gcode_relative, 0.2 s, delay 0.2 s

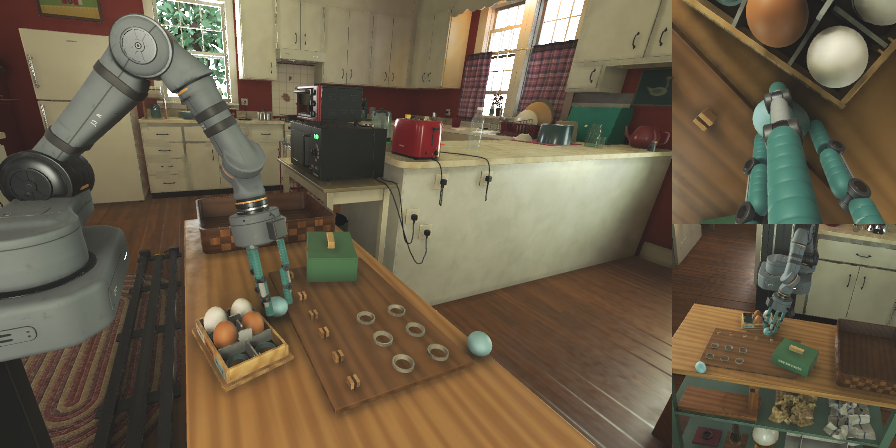R 422 15 27, 12 -23 -97, -99 2 -13, 47. Base. Camera 277 -580 434, 40 85 -35, 91 -42 4

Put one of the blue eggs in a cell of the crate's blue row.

G91 G1 X17.8 Y-10.7 Z11.8 A6.1 B2.2 C-1.9 S45.4
